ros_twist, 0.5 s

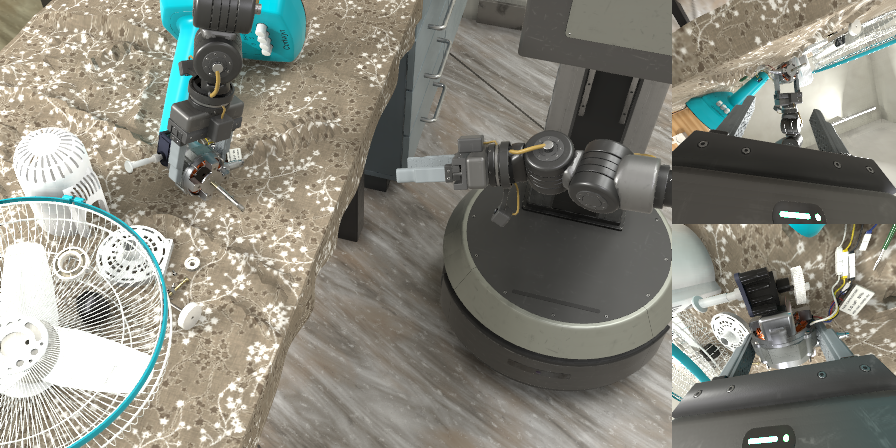R 479 -627 67, 29 -17 -94, -82 46 -34, 78. L 433 -288 115, 14 -96 -23, 82 -2 58, 77. Camera 1344 -108 1160, -59 -19 -79, -29 96 -2

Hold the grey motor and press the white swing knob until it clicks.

right_twist: {linear: {x: 0.013, y: -0.079, z: -0.008}, angular: {x: -0.08, y: -0.08, z: -0.57}}
right_gripper: {position: 0.068}
left_twist: {linear: {x: 0.000, y: 0.000, z: 0.000}, angular: {x: 0.00, y: 0.00, z: 0.00}}
left_gripper: {position: 0.077}
